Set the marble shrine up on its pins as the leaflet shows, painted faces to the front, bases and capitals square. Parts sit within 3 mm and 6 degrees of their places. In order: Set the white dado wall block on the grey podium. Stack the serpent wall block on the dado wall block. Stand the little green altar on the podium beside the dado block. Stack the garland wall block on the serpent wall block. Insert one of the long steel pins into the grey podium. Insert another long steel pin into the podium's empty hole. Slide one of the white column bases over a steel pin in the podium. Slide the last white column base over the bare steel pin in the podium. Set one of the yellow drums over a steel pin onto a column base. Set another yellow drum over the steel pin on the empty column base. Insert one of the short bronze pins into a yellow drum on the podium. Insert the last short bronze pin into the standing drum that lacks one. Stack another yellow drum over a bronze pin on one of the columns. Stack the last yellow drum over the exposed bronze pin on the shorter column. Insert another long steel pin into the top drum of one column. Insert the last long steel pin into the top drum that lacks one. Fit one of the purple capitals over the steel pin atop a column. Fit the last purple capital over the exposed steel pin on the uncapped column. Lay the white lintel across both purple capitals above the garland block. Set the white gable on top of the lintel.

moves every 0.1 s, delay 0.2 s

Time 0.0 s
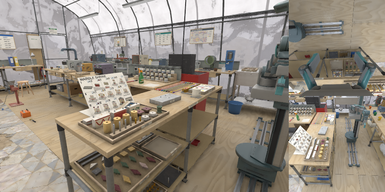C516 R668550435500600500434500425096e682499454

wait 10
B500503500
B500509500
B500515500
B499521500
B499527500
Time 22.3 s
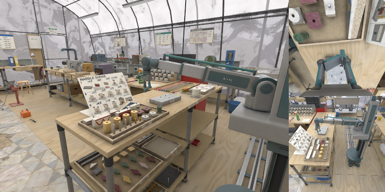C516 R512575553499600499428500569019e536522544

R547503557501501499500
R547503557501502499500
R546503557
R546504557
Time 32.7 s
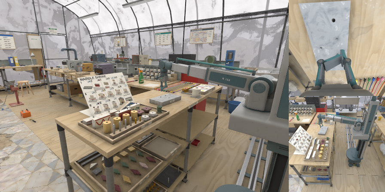C516 R546584595500600500430500571025e563530577

R457496440500498500538
R456496439
R455496438500498500500
R455495438500498500500
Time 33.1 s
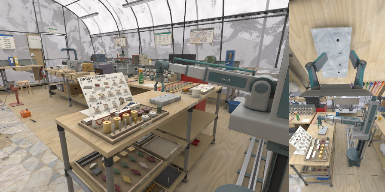C516 R535583579500600500429500571081e554529564

R455495438
R455495438499498500500
R455496438499498500500
R455496438499498500500
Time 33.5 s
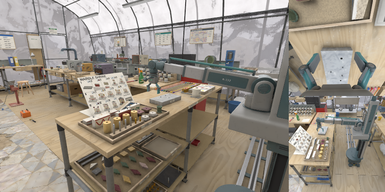C516 R521582560500600500428500569096e542528546

R455496438500498501500
R455495438500498501500
R455495438500498501460
R455495438499498500460
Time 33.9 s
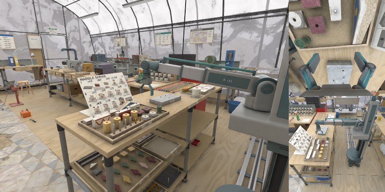C516 R507580540500600500426500568096e529527530

R455496438499498500460
R455496438500498500460
R455496438500498500463
R456497439500498500500
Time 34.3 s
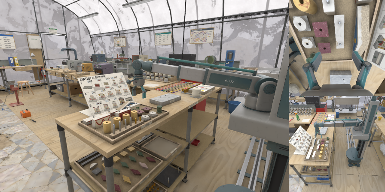C516 R492579520500600500425500566081e516525513

R457499441
R462503447
R469506456
R479510471
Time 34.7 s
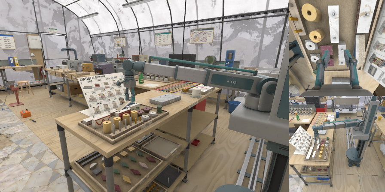C516 R478578501500600501424500564044e503524496

R488513484
R495513493
R498512498
hold
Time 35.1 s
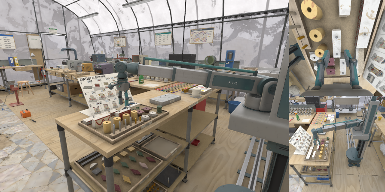C516 R470581489500600501423500564044e495527486

R500504500
hold
hold
hold
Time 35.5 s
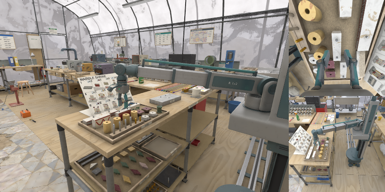C516 R470583489500600500423500564044e494529486

R500507500500501500500
R500515500500502500500
R501526500
R500533500
R501532500500501500500
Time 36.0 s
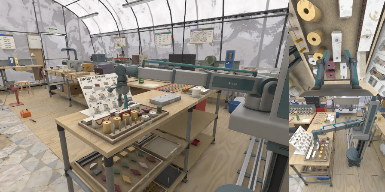C516 R470585489500600500424500565044e495531486

R500525500
R500515500
hold
hold
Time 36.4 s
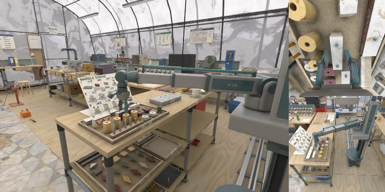C516 R470595489500600500425500566044e495539486

R500501500500500500475
hold
hold
hold
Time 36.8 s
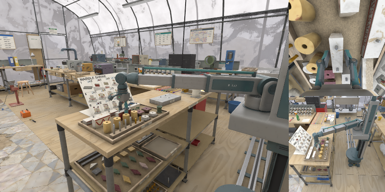C516 R470597489500600500425500566042e495541486

hold
hold
hold
hold
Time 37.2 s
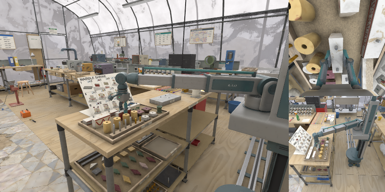C516 R470597489500600500425500566030e495541486

R500492500
R500482501
R500465501
R499450503
R497437506
R494431510
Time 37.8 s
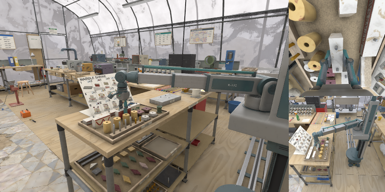C516 R470593489500600500425500566030e495537486

R490435519500501500500
R486444527
R485463537
R487480545500501500500
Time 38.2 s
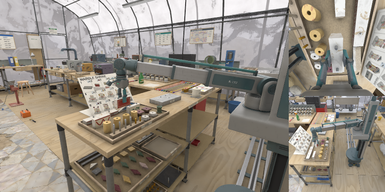C516 R468573492500600500425500566030e493520488

R500494554
R514502559
R529505562500501500500
R539506562
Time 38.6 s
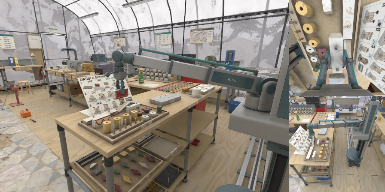C516 R464564504500600500426500567030e488512500

R545506559500501500500
R549507557500502500500
R551507555
R553507554
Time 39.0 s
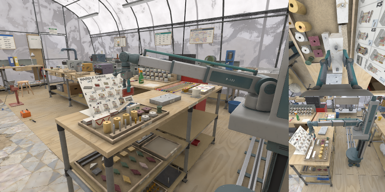C516 R474566524500600500426500568030e498514517

R554506553501501500500
R554506553
R555506552501501500500
R555506552500501500500
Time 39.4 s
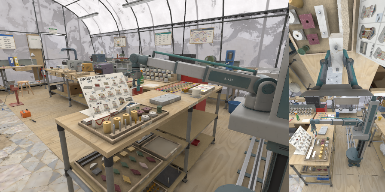C516 R491569542500600500427500569030e513517533

R555506551500501500500
R555506551500501500500
R555506551
R555507552500502499500
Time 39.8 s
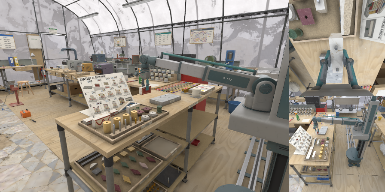C516 R508572559500600500428500570030e529519547

R555507552
R555507552
R554508551501501500500
R552510549
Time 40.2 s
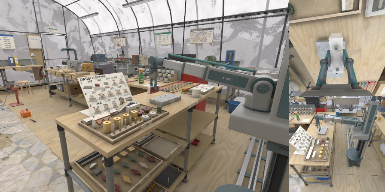C516 R525574575500600500429500571030e545521561

R545512542
R536514533
R523515521
R512515511
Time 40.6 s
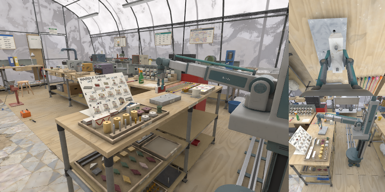C516 R543578593500600500430500571030e562526576

R505513504
R502511501
hold
hold
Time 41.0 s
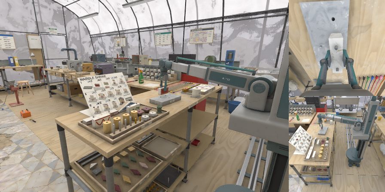C516 R547584597500600500430500571030e564530579

hold
hold
R500499500
R500501500
R500503500
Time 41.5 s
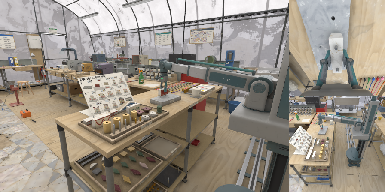C516 R547585597500600500430500571030e564531579

R500505500
R500506500
R500506499
R500506499
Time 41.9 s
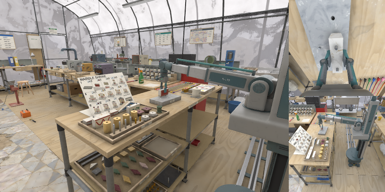C516 R547587597500600500430500571030e564532579

R500506499
R500504500
R500503500
hold
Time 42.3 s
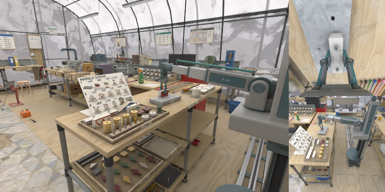C516 R547589597500600500430500571030e564534578

R500501500500500500510
R500501500
hold
hold
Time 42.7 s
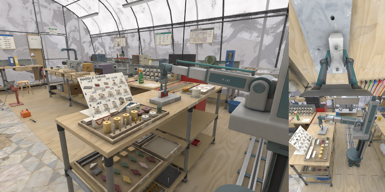C516 R547590597500600500430500571033e564535578

hold
hold
R500492500
R500482500
R499472498
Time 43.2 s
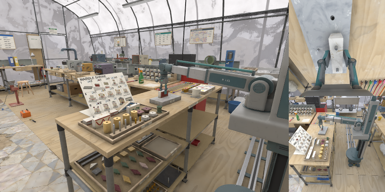C516 R547590597500600500430500571040e564535579

R497467495
R487467484
R477471471500499500504
R466479457
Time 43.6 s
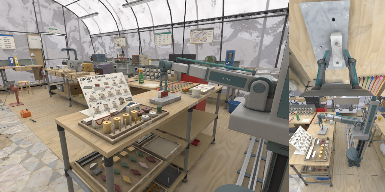C516 R546582596500600500430500571040e564529578

R459486448500498500500
R455493443499498500500
R453497441499498500500
R452500440499498500500
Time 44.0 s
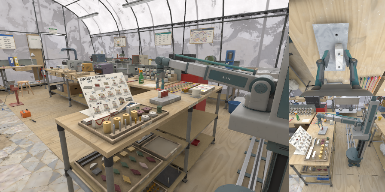C516 R536575583500600501429500570044e556522568

R452501439500498500500
R453502439500497500500
R453502439
R453503440500497501500
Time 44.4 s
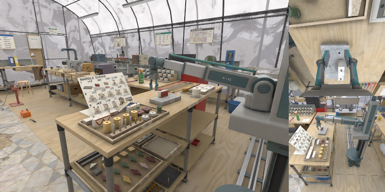C516 R521575564501600500427500569044e543522552

R452503440
R452503440499498501500
R452503439499498500500
R452505439499498500500
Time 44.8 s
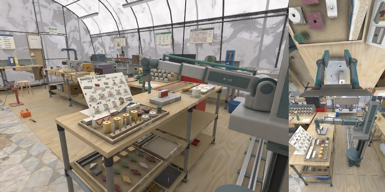C516 R504576542500600501425500566044e527523531

R454506441500498500500
R459509448
R467510457
R478513472
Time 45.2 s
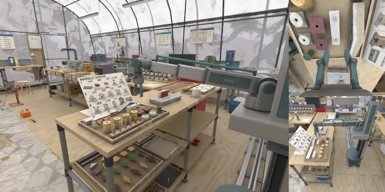C516 R491577525500600501424500565044e516523519

R487514484
R494514493
R498512497
R500508499
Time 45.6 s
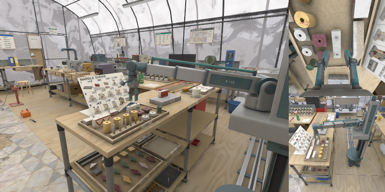C516 R484582516500600501424500565044e508528509

hold
hold
hold
R500507500
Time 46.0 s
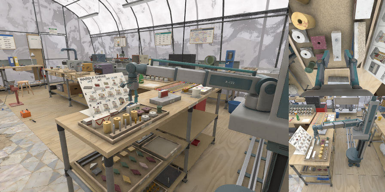C516 R484584516500600500424500565044e508529509

R500515500
R500526500
R500533500
R500532500
R500525500
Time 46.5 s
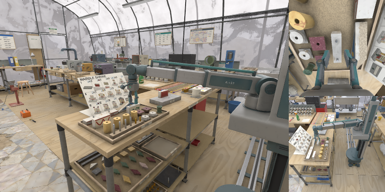C516 R484587516500600500424500565044e508533509

R500515500
hold
hold
R500501500500499500475
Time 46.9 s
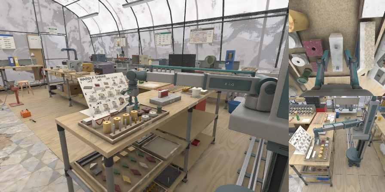C516 R484596516500600500424500565044e508540509

hold
hold
hold
hold
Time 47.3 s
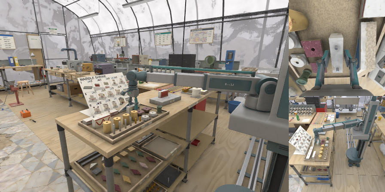C516 R484597516500600500423500564039e508541509

hold
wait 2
R501494501
R502487503
R509481511
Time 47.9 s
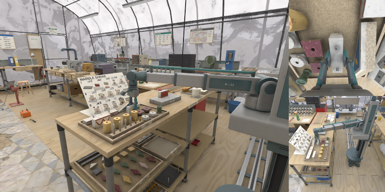C516 R484597516500600500423500564030e508541509

R517477521500501500500
R528475534
R536475545500502500500
R541475551
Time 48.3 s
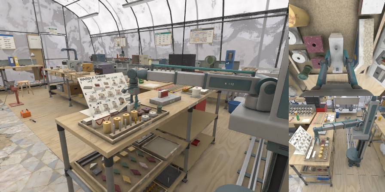C516 R486593518500600500423500564030e510537511

R544476555500502500500
R544478556500502500500
R545479556500502500500
R545479556500502500500
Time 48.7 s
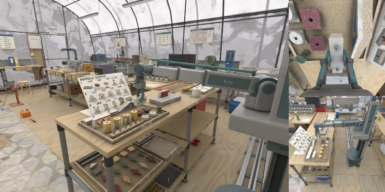C516 R498585533500600500424500566030e521531524

R545479556500503500500
R545479556
R545479556501503500500
R545479556
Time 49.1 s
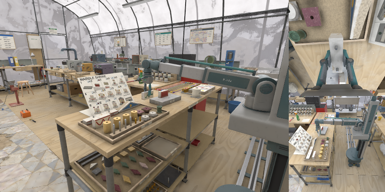C516 R512579552500600500426500567030e534526540

R545479556501502499500
R545479556500502499500
R545480556500502499500
R544482556500502500500
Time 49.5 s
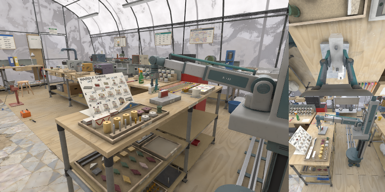C516 R526573570500600500428500569030e546520555

R543485554
R537490545
R529496535
R517504521
